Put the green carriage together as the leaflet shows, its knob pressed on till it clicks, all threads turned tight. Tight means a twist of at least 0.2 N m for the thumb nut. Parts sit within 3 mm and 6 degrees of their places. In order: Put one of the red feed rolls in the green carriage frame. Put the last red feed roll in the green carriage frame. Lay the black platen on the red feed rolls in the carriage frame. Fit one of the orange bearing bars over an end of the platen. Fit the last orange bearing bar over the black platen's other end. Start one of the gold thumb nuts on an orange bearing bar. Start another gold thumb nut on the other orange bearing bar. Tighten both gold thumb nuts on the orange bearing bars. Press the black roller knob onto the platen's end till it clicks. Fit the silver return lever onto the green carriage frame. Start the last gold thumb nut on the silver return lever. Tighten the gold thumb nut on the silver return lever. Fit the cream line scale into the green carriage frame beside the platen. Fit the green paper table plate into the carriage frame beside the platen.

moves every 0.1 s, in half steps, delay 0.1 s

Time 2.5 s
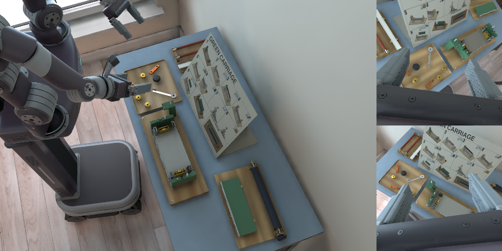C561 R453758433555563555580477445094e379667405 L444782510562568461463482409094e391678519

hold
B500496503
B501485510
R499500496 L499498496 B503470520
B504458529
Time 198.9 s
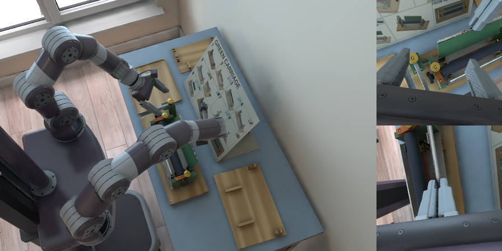C561 R492834421459586530589532532007e471745370 L469816448563577485478500403094e404714434

R493510495
R495508497
R495506495
hold
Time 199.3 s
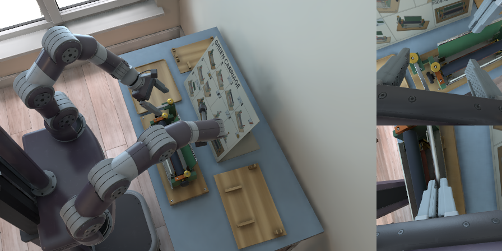C561 R491836421459586530589532532007e471745370 L469816448563577485478500403094e404714434

hold
R495504497498500500513
R500496498
R512464502
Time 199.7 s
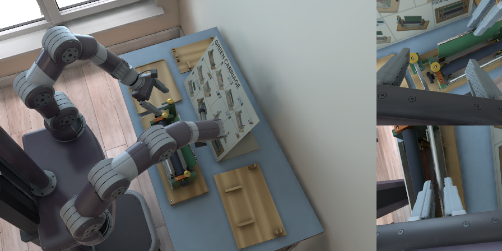C561 R491837421459586530589532531020e471746370 L469816448563577485478500403094e404714434

R520436501502500500540
R509426480502500500540
R493424459500500500471
R483428448
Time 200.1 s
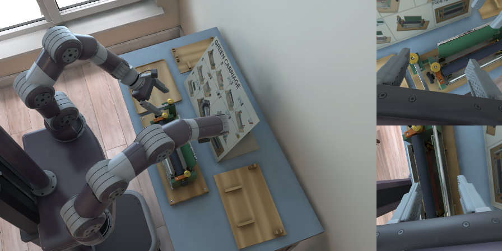C561 R494824418459586531590531531060e470740368 L469816448563577485478500403094e404714434

R481436446500498502536
R484450456
R488464467 L500498498
R493482481498500500500
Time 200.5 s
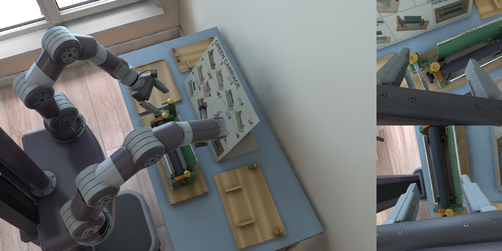C561 R491811409459586531589531532084e465728360 L469816448563577485478500403094e404714434

hold
R498498498
hold
hold
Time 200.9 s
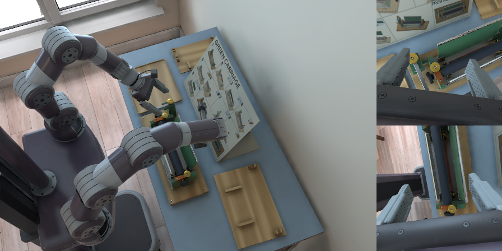C561 R490810407459586530589532531094e464726358 L469816448563577485478500403094e404714434

hold
hold
hold
hold
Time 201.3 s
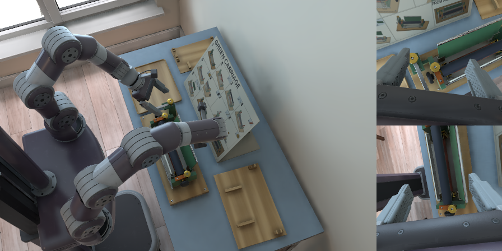C561 R490810407459586530589532532094e464726358 L469816448563577485478500403094e404714434

hold
hold
hold
hold
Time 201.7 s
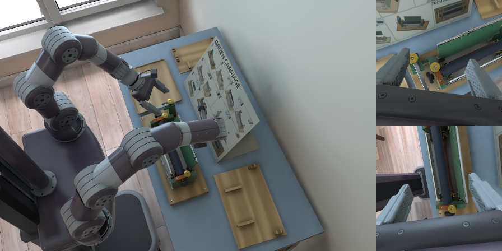C561 R490810407459586530589532532094e464726358 L469816448563577485478500403094e404714434

done
